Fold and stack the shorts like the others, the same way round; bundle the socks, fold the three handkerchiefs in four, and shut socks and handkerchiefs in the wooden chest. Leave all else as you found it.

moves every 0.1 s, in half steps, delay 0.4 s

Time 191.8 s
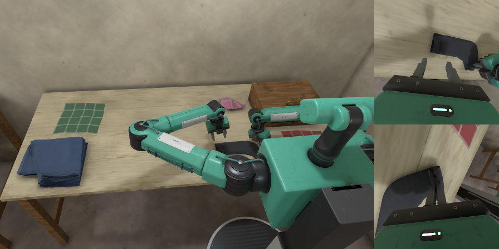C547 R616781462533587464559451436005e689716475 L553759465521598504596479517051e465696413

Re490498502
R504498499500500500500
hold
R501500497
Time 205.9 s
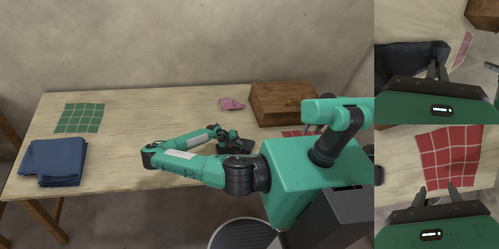C547 R674752471500600500600500508056e759687435 L588783473577563511562422508009e474729412

L481500495499500524500
L470498494495500527500
L466498494495500527500
L464498495495500527500
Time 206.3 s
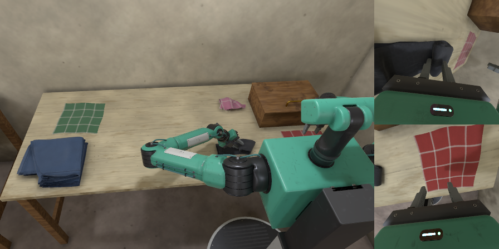C547 R674752471500600500600500508056e759687435 L586784473573568510567426509028e473726414

L463498493496500529503
L461494493498500529500
L457492493497500527500
L454484492496500519500
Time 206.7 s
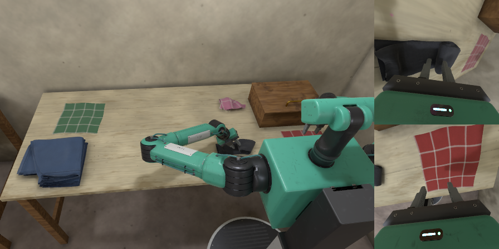C547 R674752471500600500600500508056e759687435 L581784472560579509579439511028e473721417

L451470491497500510506
L444458489498500507500
L442450488500502506503
L439450487500502506500
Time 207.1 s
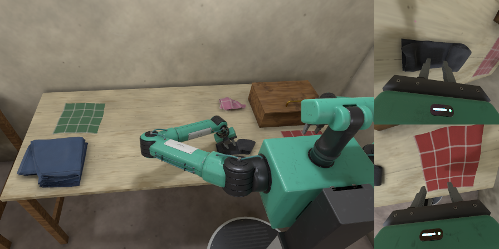C547 R674752471500600500600500508056e759687435 L572783471542590507589457512031e472716419

L437452488498500507500
L439458487498500505500
L439462487500500504504e475468458
Re497492503 L436466484500500504500
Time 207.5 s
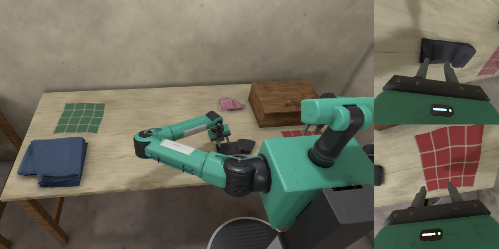C547 R674752471500600500600500508056e759687435 L561775469537593506592463513040e467709413

L435468482500500504500
L436470479500500504500
L435472476498500505504
L433472476498500505500
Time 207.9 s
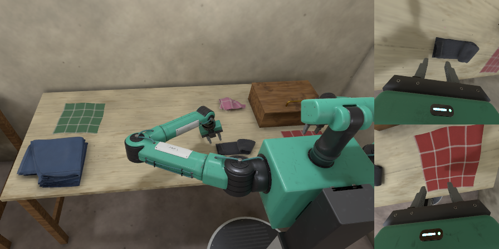C547 R674752471500600500600500508056e760687435 L547766466533594505593467513044e461702403

L431474475500500504500
L428476474500500506500
L434478474
L459486483499500503500
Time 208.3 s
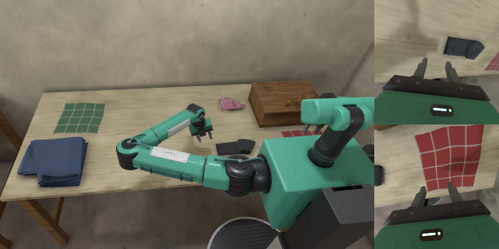C547 R674752471500600500600500508056e759686436 L533760462530595504594470513048e456697391

L486496492499500503503
hold
hold
R501498497
